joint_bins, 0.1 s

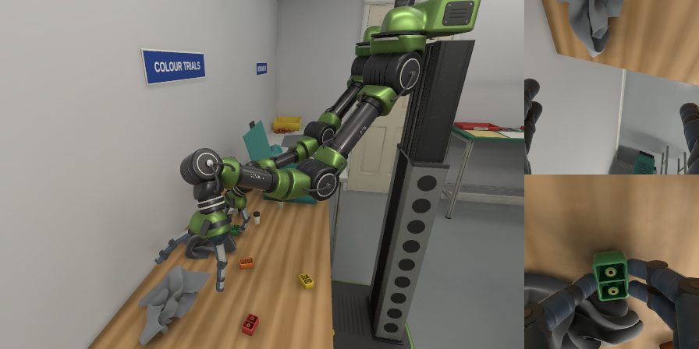R joints -47 43 37 -32 -50 -116, 570 261 892, 0 13 -99, -100 0 0, 25, tips 0 -21 144, 12 21 147, -12 21 146. L joints 41 36 77 -30 -114 -46, 532 686 1059, 33 34 -88, -94 6 -33, 126, tips 0 75 145, 12 -74 147, -12 -74 147. Torso joints 719. Base. Camera 270 1124 1494, 20 -90 -38, -98 -21 0

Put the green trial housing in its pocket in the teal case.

130 117 157 136 115 118 21 128 128 128 128 128 128 128 128 128 128 128 128 128 128 128 255 128 128 128 128 128 128 128 128 128 128 128 128 128
